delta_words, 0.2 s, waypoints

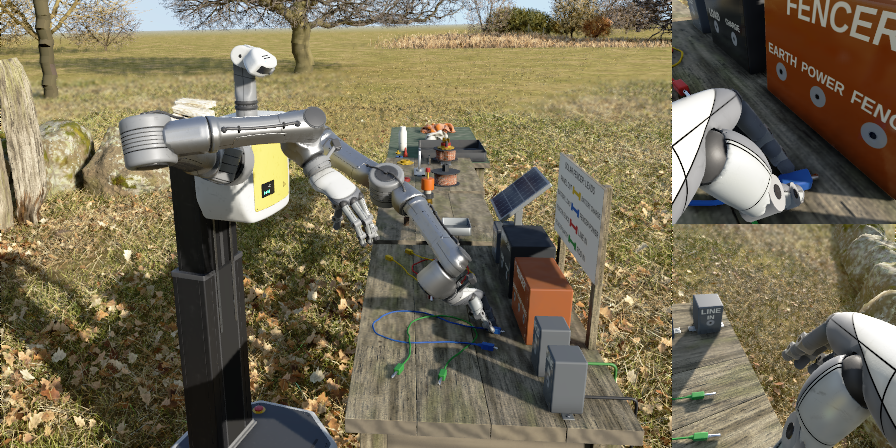R 33 437 1376, 20 97 14, 58 0 -81, 104, tips 9 -10 133, 25 112 135, 7 113 135, -11 113 131. L 407 793 1607, 53 82 -24, -42 0 -91, 3, tips 16 -36 135, 17 -63 136, 7 -47 80, -11 -43 71. Base. Camera 812, -1 29 96, 100 2 0

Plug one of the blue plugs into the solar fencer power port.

R right 0 tipaway 0 L right 0 close 3t505464483i507534481m500500497r500500498
